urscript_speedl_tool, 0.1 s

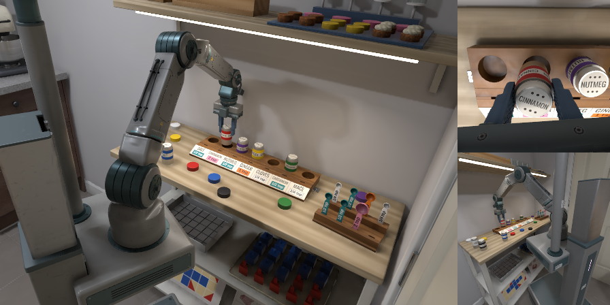R 27 604 1208, 1 100 1, 88 -1 -47, 44. Base. Camera 1544, 3 50 86, 100 -6 0

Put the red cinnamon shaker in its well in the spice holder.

speedl(in_tool([0.000, 0.006, 0.005, 0.00, 0.00, 0.00]), a=5)
rq_move(177)
set_base([0.000, 0.000, 0.00])
